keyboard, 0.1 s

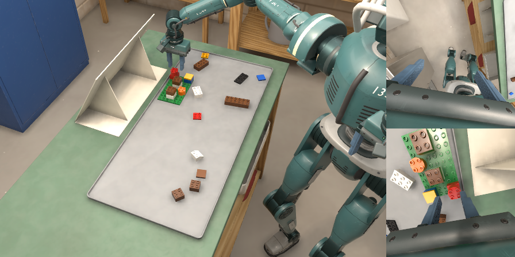R -72 1011 1269, 0 100 -1, -92 1 39, 41. L 394 685 509, 0 100 0, -56 0 83, 110. Base. Camera 1089, 0 74 67, 100 0 0

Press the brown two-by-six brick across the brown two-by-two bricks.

R> d11 r1 s7 e4
